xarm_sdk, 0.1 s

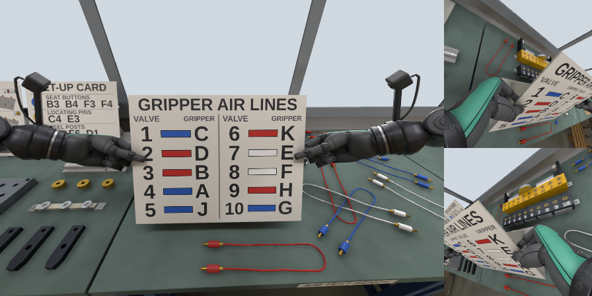R 477 -198 198, -17 93 -33, 87 -2 -49, 0, tips 15 44 123, 16 56 125, 6 45 62, -10 43 56, -22 41 51. L 486 170 192, -21 -93 -31, -86 3 51, 0, tips 15 -40 124, 17 -51 125, 6 -45 62, -10 -42 56, -22 -42 51. Base. Camera 193 -2 426, 81 -4 -58, -4 -100 1
right.set_servo_cartesian([477.2, -197.6, 198.4, -124.1, -53.7, 38.8])
right.set_gripper_position(0)
right.move_thumb(15.2, 43.9, 123.3)
right.move_index(16.2, 55.6, 124.6)
right.move_middle(6.4, 44.9, 62.4)
right.move_ring(-10.3, 42.5, 56.0)
right.move_little(-21.8, 41.5, 51.0)
left.set_servo_cartesian([486.3, 170.0, 192.1, 121.5, -53.7, -39.0])
left.set_gripper_position(0)
left.move_thumb(15.2, -39.8, 123.9)
left.move_index(16.7, -51.3, 125.5)
left.move_middle(6.1, -45.1, 62.4)
left.move_ring(-10.0, -42.1, 55.9)
left.move_little(-22.0, -42.0, 50.5)
base.move(0.0, 0.0, 0.0)

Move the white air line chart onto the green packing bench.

right.set_servo_cartesian([477.1, -199.5, 198.4, -124.0, -53.8, 38.7])
right.move_thumb(19.2, 70.5, 109.4)
right.move_index(22.0, 29.7, 110.8)
right.move_middle(6.4, 44.9, 62.2)
right.move_ring(-10.5, 42.9, 55.8)
right.move_little(-21.4, 41.5, 50.9)
left.set_servo_cartesian([486.1, 169.1, 192.6, 121.6, -53.7, -39.1])
left.set_gripper_position(5)
left.move_thumb(19.2, -69.0, 109.3)
left.move_index(22.8, -21.2, 108.8)
left.move_middle(6.2, -45.1, 62.3)
left.move_ring(-10.5, -41.6, 56.5)
left.move_little(-21.6, -42.0, 50.4)
base.move(0.0, -9.4, 0.0)
